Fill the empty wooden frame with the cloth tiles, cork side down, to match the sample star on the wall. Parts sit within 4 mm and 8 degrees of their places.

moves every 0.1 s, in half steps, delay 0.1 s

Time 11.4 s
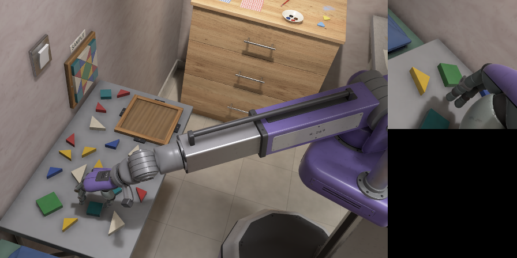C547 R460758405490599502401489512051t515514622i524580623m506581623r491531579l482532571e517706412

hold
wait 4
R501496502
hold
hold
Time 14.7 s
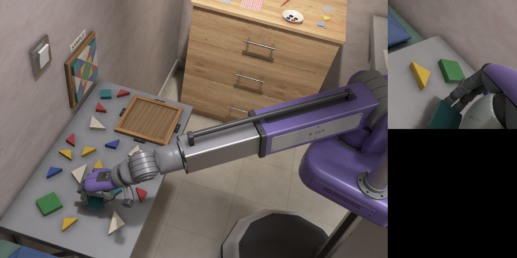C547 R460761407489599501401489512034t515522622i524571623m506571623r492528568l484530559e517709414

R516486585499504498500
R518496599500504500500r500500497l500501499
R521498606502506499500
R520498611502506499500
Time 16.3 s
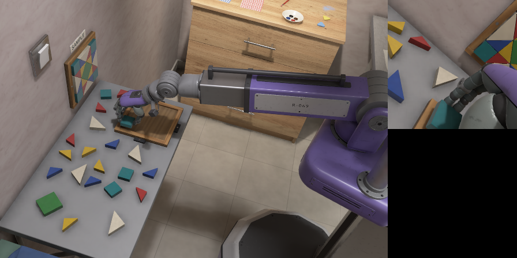C547 R475757488492600503404491525034t515522622i524571623m506571623r492528564l483531556e531705478

hold
R502496501
hold
hold
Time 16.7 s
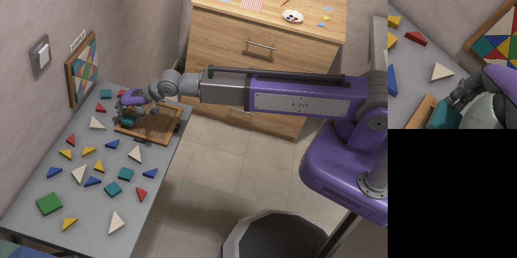C547 R475758490492600503404491525034t515522622i524571623m506571623r492528564l483531556e531705480

R502508501499500502500
R502518501
R503522503499500502500
R502520501
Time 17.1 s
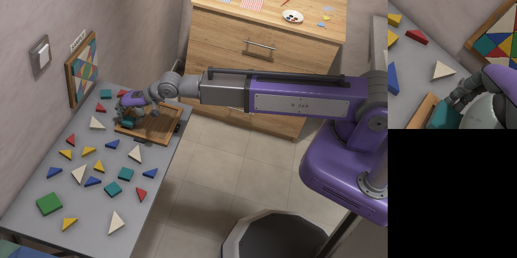C547 R475760490491600503404491525034t515522622i524571623m506571623r492528564l483531556e531707480

R502514501
R500506500
R498502499
R497500497t501516496i499491499m500491498
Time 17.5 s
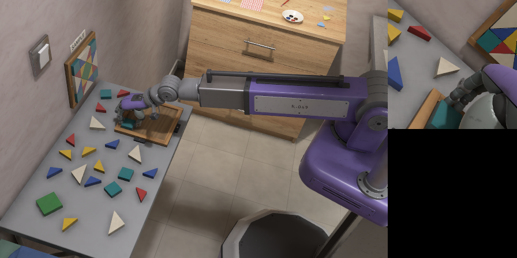C547 R475764490491600503404490525034t515522622i524571623m506571623r492528564l483531556e531710480

Rt500506499i500497500m500497499
R500498500t500499500i500501500m500501500r500499500
Rr500500501
Ri500501500m500501500r500501500
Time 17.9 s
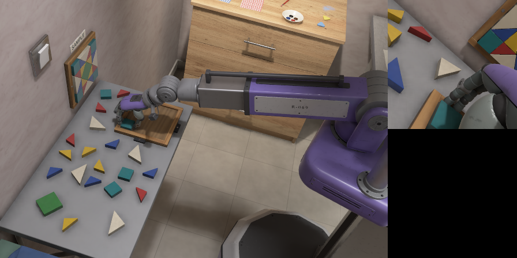C547 R474764490491600503404490525037t515520622i524572623m506572623r492528565l483531556e531711480

Rt501500500i500501500m500501500r500501500
Rt500498500i500503500m500503500r500500499
Rt500495500i500505500m500505500r500500503l500499504
Rm500505500r499501505l500500504
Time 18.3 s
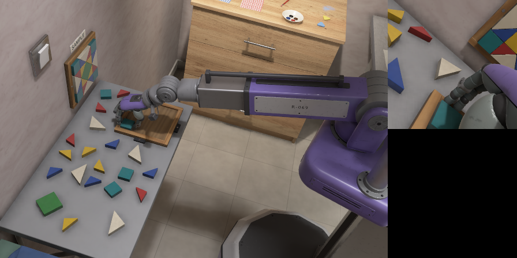C547 R474764490491600503404490525041t515519622i524575623m507575623r492529565l483531557e531711480

Rt500498500r499501506l499500507
R502492501
R502478501r500501503l500501509
R498462494t500502500i500499500m500499500r500501503
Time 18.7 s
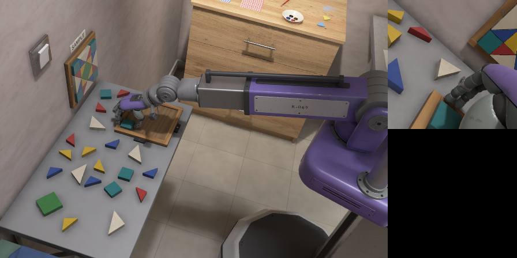C547 R474763490491600503404490525047t515516622i524578623m507579623r492530572l482531563e531710480

R490452480499498498500r500501503
R479458462499496496500t500501500r500501503
R466474441498496494500r500501503l500501502
R455490424498494492500l500501502
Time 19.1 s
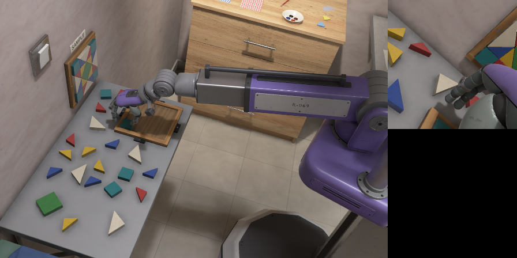C547 R471755484493600502403492523045t515518622i524577623m507578623r492531576l482532569e528703477

R447496411498492492500
R446498407498492492500
R445498405498492492500
R445498405497492490500
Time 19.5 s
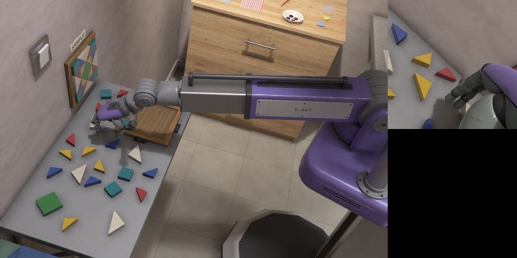C547 R460755466499600501402499519045t515518622i524577623m507578623r492532578l482532570e515701464

R445500405497492490500
R447504409498492492500
R451508416498492492500
R458510427498494494500
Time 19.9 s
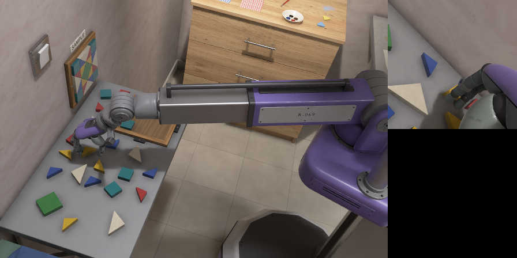C547 R448756446506600500401505513045t515518622i524577623m507578623r492532578l482532570e500700449

R470512446499496496500
R482510468
R494504485498498499500
hold
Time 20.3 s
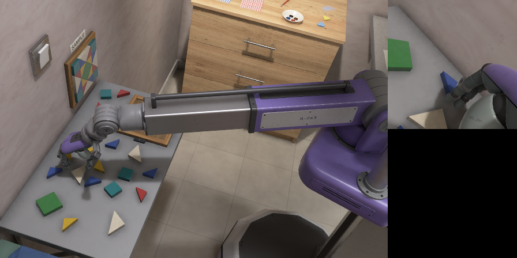C547 R442758436509600500401509511045t515518622i524577623m507578623r492532578l482532570e491702440

hold
hold
R502512501
R501528502
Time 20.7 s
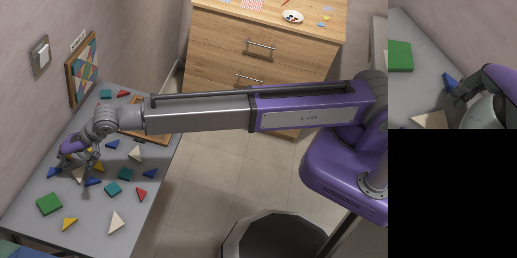C547 R442758436509600499401509510045t515518622i524577623m507578623r492532578l482532570e491702439

R501532502
R502526501t500501500i500497500m500498500
R504518501t500505500i500493500m500494500
R502510501t500508500i500493500
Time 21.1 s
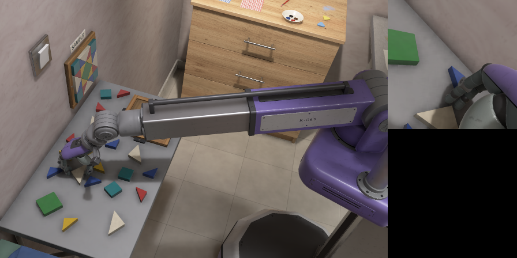C547 R442765436509600499401509510044t515518622i524576623m506577623r492532578l482532570e491707440

Rt500509500i500493500m500495500
Rt500504500m500495500
Rt500499500i500495500m500495500
Rt500503499m500498499
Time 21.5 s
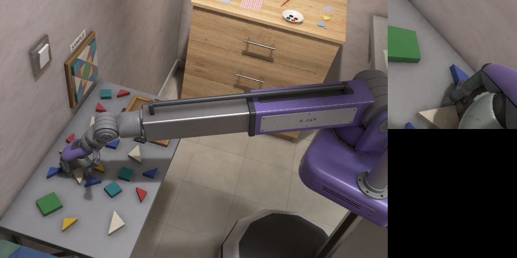C547 R442766436509600499401509510031t515524622i524570623m506571623r492532578l482532570e491709440

Rt501513496i499493498m500496498r500499497l501500498
Rt502522493i498491498m500493497r500499496l501499496
Rt502523492i498489497m499491497l502499496
Rt502521493i498488497m499490497r500499496l502499496
